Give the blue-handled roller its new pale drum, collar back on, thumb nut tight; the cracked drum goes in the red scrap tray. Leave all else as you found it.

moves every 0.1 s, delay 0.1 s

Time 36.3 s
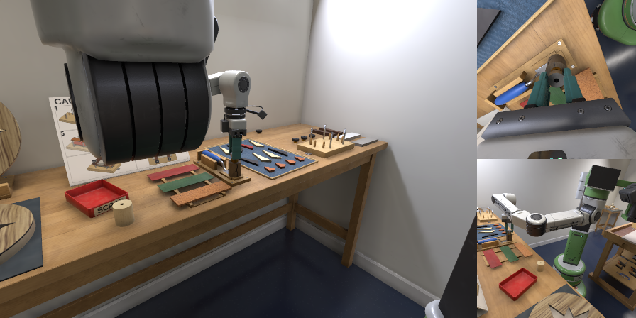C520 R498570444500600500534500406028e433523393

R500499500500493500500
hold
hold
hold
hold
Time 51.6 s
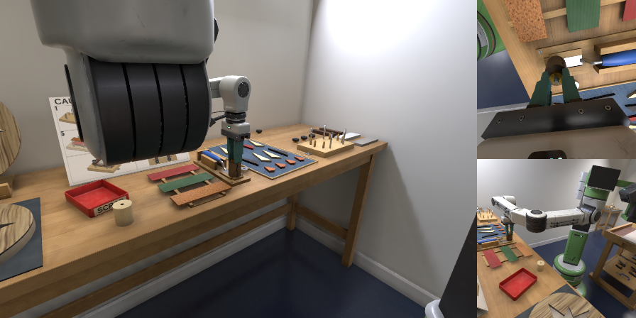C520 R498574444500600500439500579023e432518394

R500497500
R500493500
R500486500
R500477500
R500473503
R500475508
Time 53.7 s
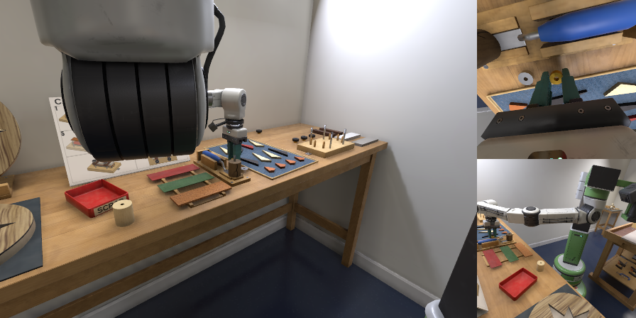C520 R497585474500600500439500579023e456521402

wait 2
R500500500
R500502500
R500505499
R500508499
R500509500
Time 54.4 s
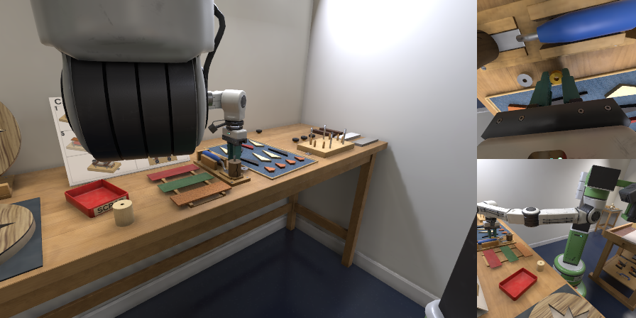C520 R497587474500600500439500579023e456522402

R500509500
R500507500
R500505500500500500513
hold
hold
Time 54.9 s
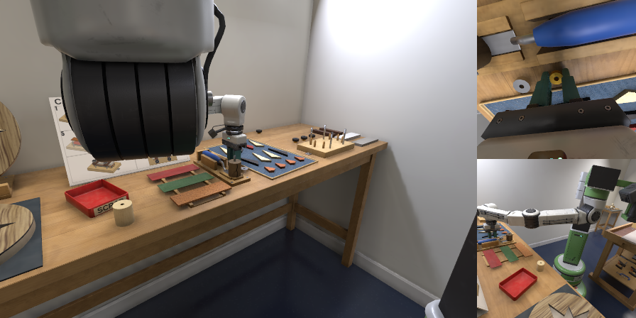C520 R496591474500600500439500579023e457524402

hold
hold
hold
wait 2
R500497500
R500494500
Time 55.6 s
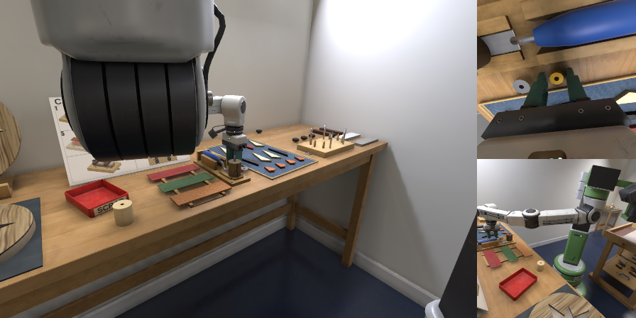C520 R496591474500600500439500579036e457524402

R501489500
R501484499e496489500
R500477497e492484500
R499471495500500500534e490484500
R500468491
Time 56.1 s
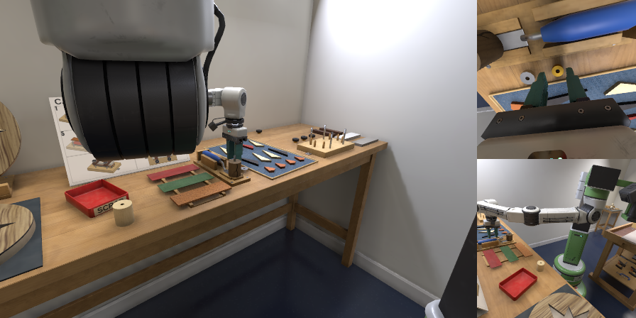C520 R497583473500600500439500579036e455520402

R501466485500500500500
R501468478
R502473471
R502481465
R502489461e472496488
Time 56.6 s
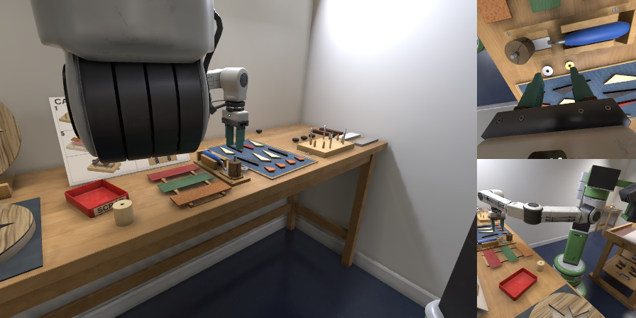C520 R497567462500600501439500579054e445513400

R502498462
R503506466
R502516475
R501521484
R500520492
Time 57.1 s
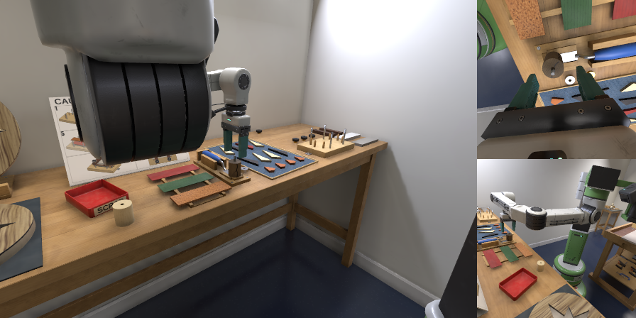C520 R498569445500600500439500579070e433515395

R500518498
R501516500
R501515500
R500511500
R500507500
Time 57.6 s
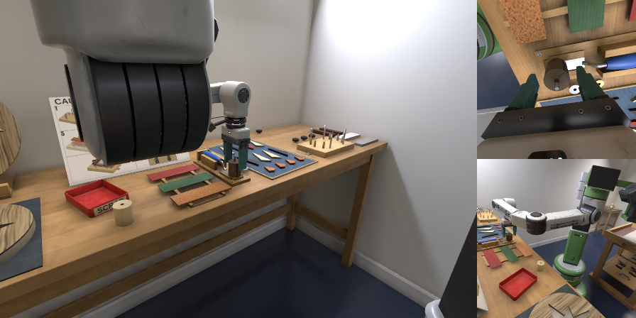C520 R498578444500600500439500579070e432521393

R500503500
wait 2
R500500500500500500460
R500500500500500500460
R500500500500500500460
R501499500500500500460e501497501
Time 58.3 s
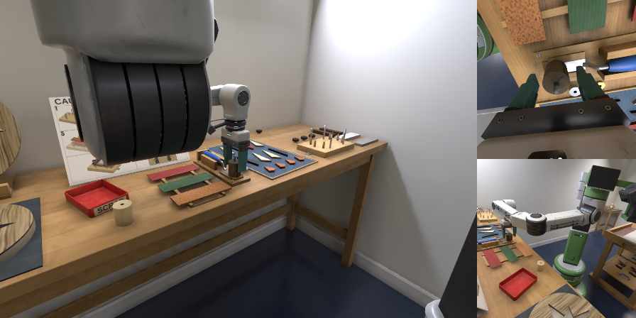C520 R498580444500600500439500579066e432522393

R501499500500500500460e501497501
R500500500500500500460e499496500
R499500499500500500490e499498500
R500500499500500501490e500500500
R500500500500500500490
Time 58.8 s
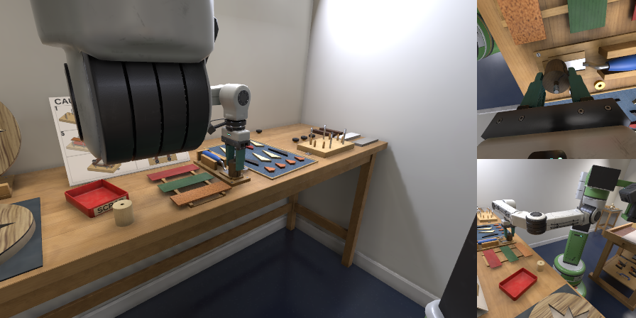C520 R498580444500600500439500579043e432521393

R500496500500500500500
R500491500
R500483500
R500476500
R500471500
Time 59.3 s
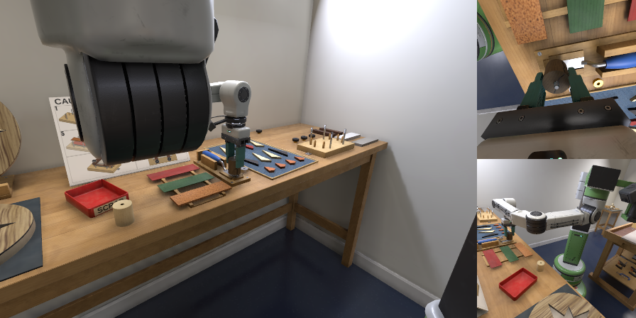C520 R498576444500600500439500579043e432519394

R501469500
R501469500e501482502
R500469499e500482501
R495472498
R489477495
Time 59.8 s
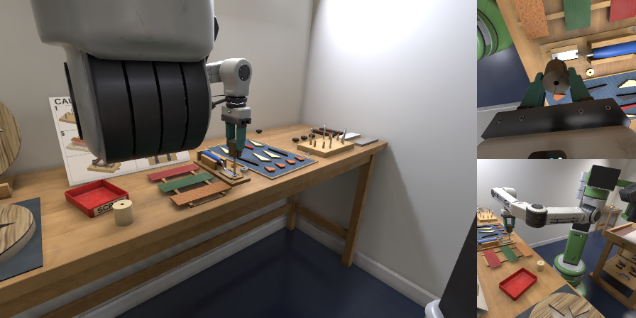C520 R498560444500600500439500579043e432511394

R480484492
R471490488e474494485
R462496484e467497477
R456500482e464501473
R453502481
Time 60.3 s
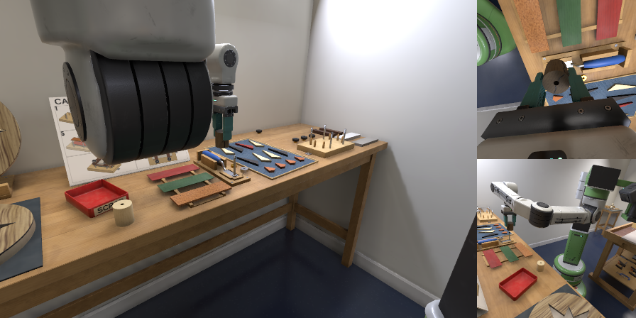C520 R485553439500600500439500579043e422507388

R453503480
R454503480
R454503481
R453502481e472501463
R453502481e474500462
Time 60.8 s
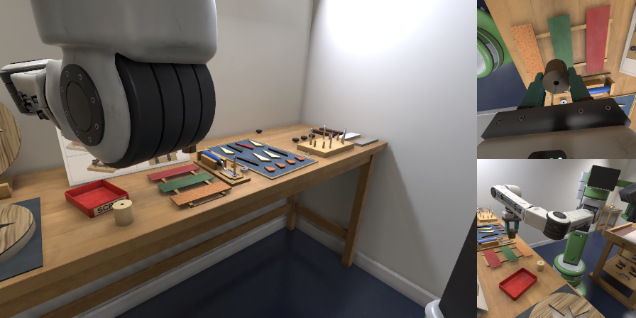C520 R460554429500600500439500579043e404510371

R453503481e478502464
R454504481e480505463
R454501481e483502464
R454502481e484502462
R453503480e486502463
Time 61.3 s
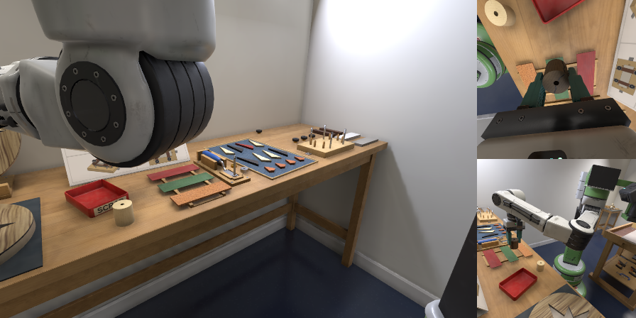C520 R435555420500600500439500579043e391511351

R453502481e488502463
R454502481e491501467
R456504482e493500470
R462508484
R470511488
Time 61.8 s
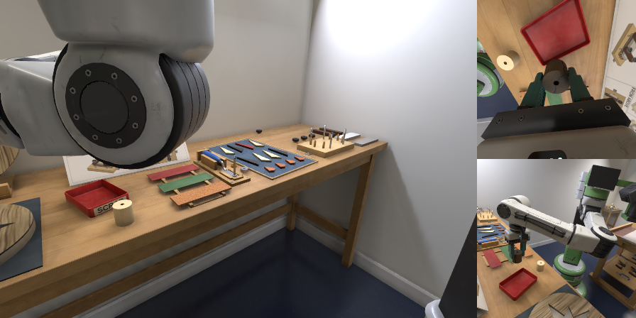C520 R410558410500600500439500579043e385513332

R481518492
R489522495
R496519498
R499512500
R501505500
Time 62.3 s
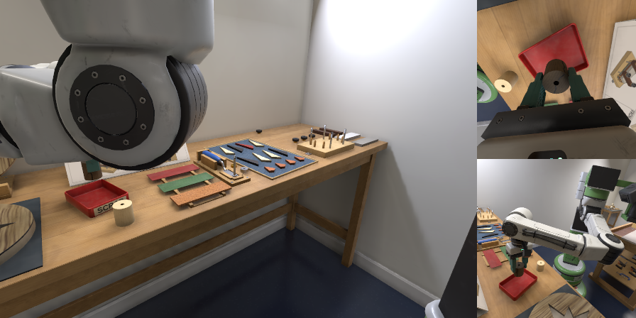C520 R400567406500600500439500579043e384518326

hold
R500500500
hold
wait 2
R500504500
R500510500
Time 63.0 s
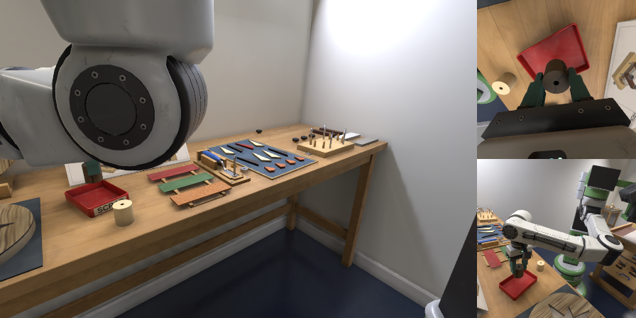C520 R400568406500600500439500579043e384519325

R500519500
R500526500e502513499
R500527500e502512498
R501523500e502511498
R501516500e501507498
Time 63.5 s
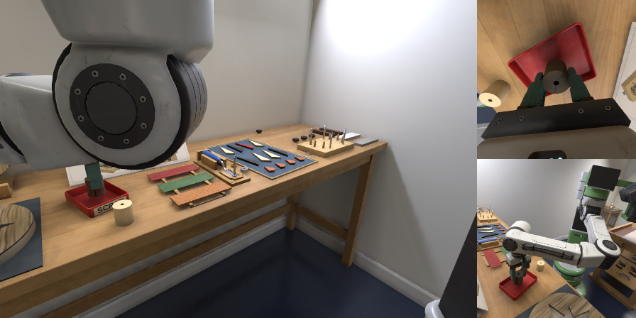C520 R400580406500600500439500579043e385524325

R500509500e501506499
Re500501500
R500500500
hold
hold
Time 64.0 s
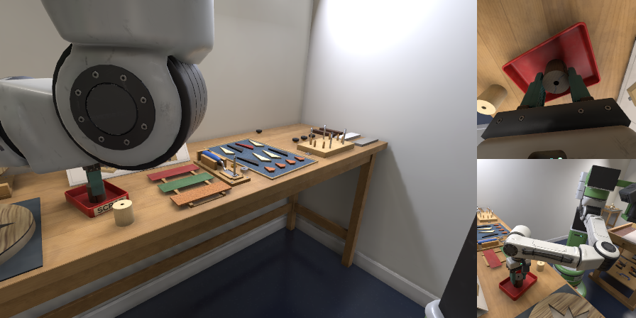C520 R400584406500600500439500579043e386526325

R501500500500500500515
hold
hold
R500500500
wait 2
R500497500
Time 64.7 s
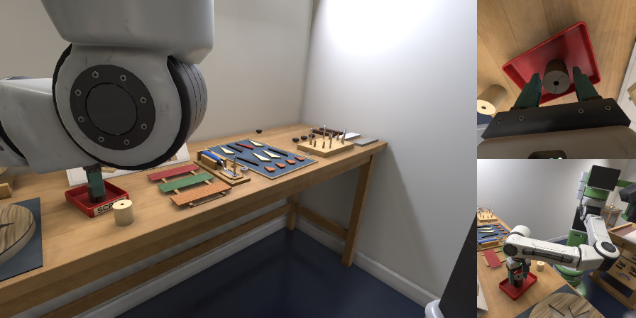C520 R400584406500600500439500579058e386526325

R500494500
R500488500
R501480500
R502474499
R504471497
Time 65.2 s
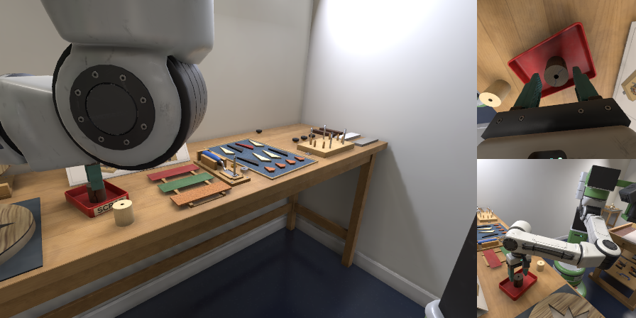C520 R400577406500600500439500579058e385524325

R508469493500500500512
R513468489
R519470485e497482491
R525474481e497477489
R530480476e497475485
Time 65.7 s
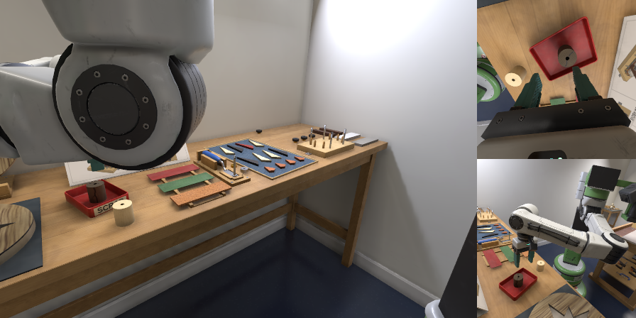C520 R407561401500600501439499579059e384516323

R533488473e499484487
R535494472e499496487
R535499473e500500490
R531507475
R525512481
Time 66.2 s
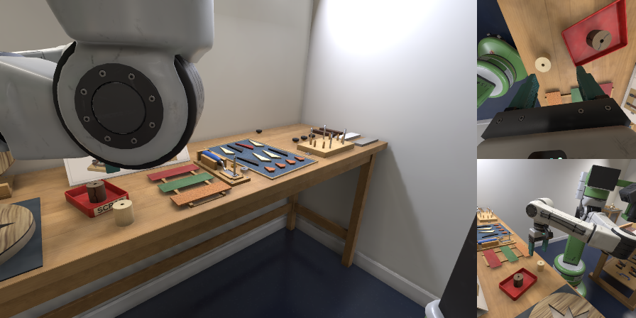C520 R424557386499600501439499579070e383510316

R517520487
R509524493
R504522497
R501516499
R500509500
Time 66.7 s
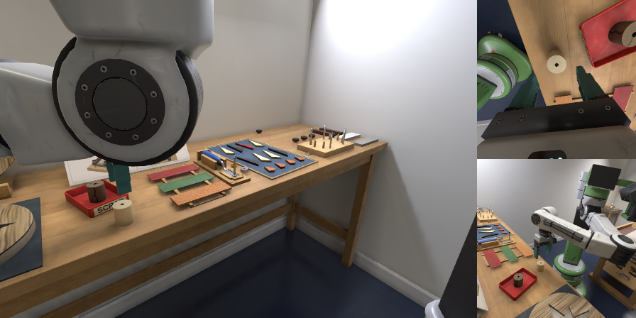C520 R430568381500600500439500579070e383516314

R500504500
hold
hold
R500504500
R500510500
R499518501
